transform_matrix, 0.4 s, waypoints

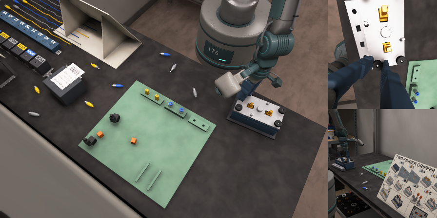R 408 196 83, 13 -4 -99, 93 -34 13, 24. Base. Camera 948 195 810, -41 -27 -87, -53 85 -1
matrix: 0.345 0.930 0.127 0.408 0.938 -0.343 -0.042 0.196 0.005 0.133 -0.991 0.083; gripper: 0.024
base: 0.000 0.000 0.000

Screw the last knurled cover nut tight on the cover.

matrix: 0.462 0.879 0.118 0.409 0.887 -0.459 -0.058 0.195 0.003 0.132 -0.991 0.082; gripper: 0.039
